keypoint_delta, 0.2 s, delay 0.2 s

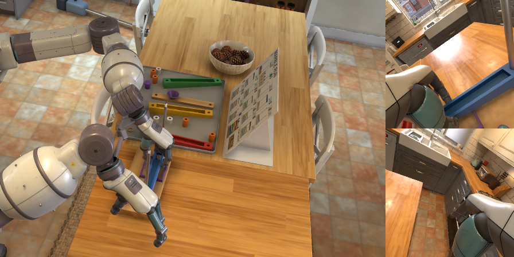R -12 1058 832, 0 100 0, 85 0 -52, 119, tips 21 -14 152, 30 130 154, 6 130 155. L 29 1266 1266, 0 100 0, -99 0 17, 14, tips 22 -34 153, 24 -81 155, 9 -56 78. Base. Camera 1345, 8 65 75, 99 -12 0

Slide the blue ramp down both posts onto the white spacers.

R499499500501501500501501500t500500500 L500509500513500497485500502t503471491i504529490m500500500 B500500500
